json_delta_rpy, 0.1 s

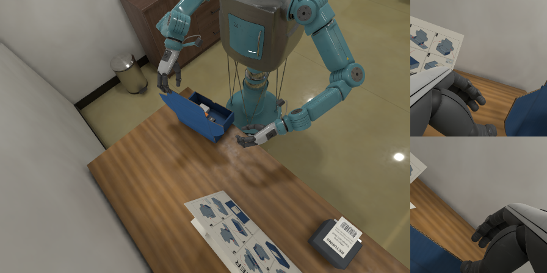R 602 -6 339, 20 15 -97, 98 3 21, 34, tips 15 22 124, 21 71 125, 4 71 125. L 543 276 182, 21 -87 -45, -98 -19 -10, 34, tips 15 -22 124, 21 -71 125, 4 -72 125. Base. Camera 886 517 960, -27 -40 -88, -64 75 -14

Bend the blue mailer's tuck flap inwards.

{"right": {"position": {"x": -0.2, "y": -0.7, "z": 0.0}, "grip": 0.36}, "left": {"position": {"x": 6.2, "y": -2.6, "z": 0.3}, "rotation": {"roll": -3.2, "pitch": 1.0, "yaw": 2.0}}}
